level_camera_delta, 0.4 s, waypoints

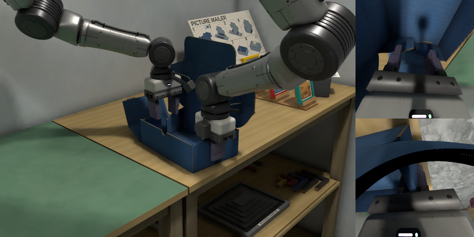R 83 457 911, 0 100 1, 61 1 -79, 14. L -48 407 1083, 1 100 0, -79 0 -61, 55. Base. Camera 488, -1 37 93, 100 2 0

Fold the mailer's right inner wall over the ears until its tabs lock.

R500500499499500499490 L499506499500500500501 B500500500
